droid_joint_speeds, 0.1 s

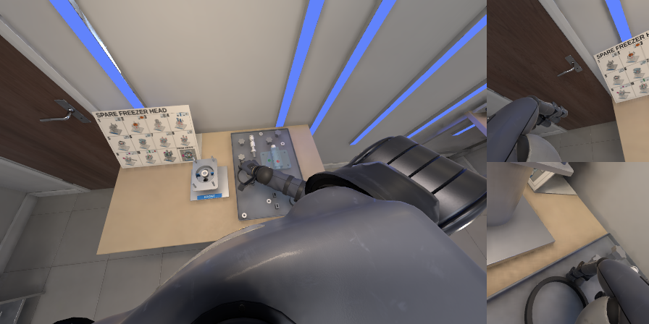R joints -13 27 -27 100 -7 -43 40, 386 -205 17, 2 0 -100, 100 5 2, 96, tips 15 -10 123, 24 102 125, 6 102 125, -10 40 66, -21 39 60. L joints 15 70 29 118 75 -103 18, 414 449 536, 0 0 -100, -100 0 0, 96, tips 15 12 123, 21 -106 124, 4 -106 125, -13 -107 122, -28 -104 102. Torso joints 900. Base. Head -29 62. Camera 106 -30 792, 41 -22 -89, -48 -88 0

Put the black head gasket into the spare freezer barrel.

[0.00, 0.00, 0.00, 0.00, 0.00, 0.00, 0.00, 0.15, -0.004, 0.045, 0.010, 0.000, -0.023, 0.003, 0.000, -0.019, 0.004, 0.000, 0.000, -0.022, 0.002, 0.005, -0.020, 0.00, 0.00, 0.00, 0.00, 0.00, 0.00, 0.00, 0.00, 0.000, 0.000, 0.000, 0.000, 0.000, 0.000, 0.000, 0.000, 0.000, 0.000, 0.000, 0.000, 0.000, 0.000, 0.000, 0.000, 0.000, 0.000, 0.00, 0.00, 0.00]
